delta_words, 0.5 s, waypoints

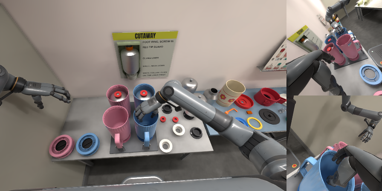R 18 595 308, -12 99 -4, -94 -13 -30, 50, tips 17 14 123, 27 80 124, 6 80 124, -16 80 121. L -428 491 332, 0 100 1, -93 0 -37, 96, tips 17 13 122, 29 -106 123, 6 -107 125, -18 -107 121. Base. Camera 869, 0 79 61, 100 0 0

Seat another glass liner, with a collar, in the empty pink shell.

R up 63 close 1t500500500i500500500m500501500r500500500 L right 0t500500500i500500500m500500500r500500500 B500500500
